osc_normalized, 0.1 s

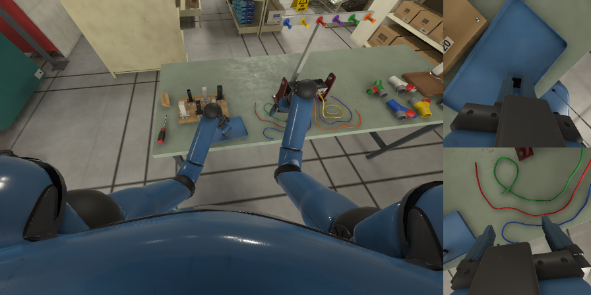R 623 -270 119, 34 0 -94, 0 -100 0, 94. L 558 11 33, 24 -24 -94, -70 -71 0, 19. Camera 95 4 697, 48 3 -88, 6 -100 0

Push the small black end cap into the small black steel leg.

[0.000, 0.000, 0.000, 0.000, 0.000, 0.000, -1.00, 0.003, 0.003, 0.039, 0.000, 0.002, 0.013, 1.00]
